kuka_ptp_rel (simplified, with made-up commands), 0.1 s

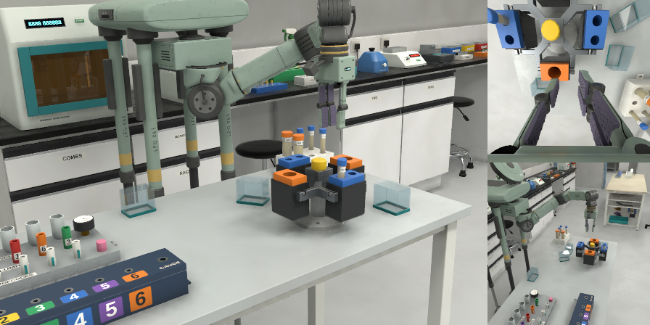R joints -52 116 78 86 65 102 50, 742 32 1019, 1 0 -100, -100 0 -1, 30. Torso joints 590. Base. Camera 1645 -843 1302, -79 54 -29, 57 82 -4

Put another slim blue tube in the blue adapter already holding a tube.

PTP_REL {A1 -4.64, A2 -0.64, A3 -1.71, A4 4.34, A5 -0.43, A6 -0.31, A7 0.03}
